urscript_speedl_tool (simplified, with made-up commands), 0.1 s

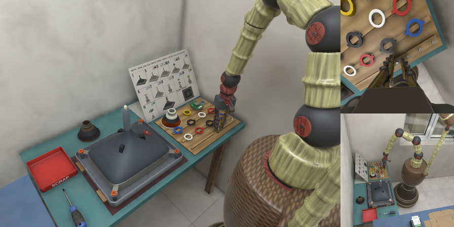R 291 797 898, 0 100 0, 98 0 21, 20. Base. Camera 834, 3 63 77, 100 -5 0

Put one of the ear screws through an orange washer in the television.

speedl(in_tool([0.000, 0.000, 0.000, 0.00, 0.00, 0.00]), a=5)
rq_move(255)
set_base([0.000, 0.000, 0.00])
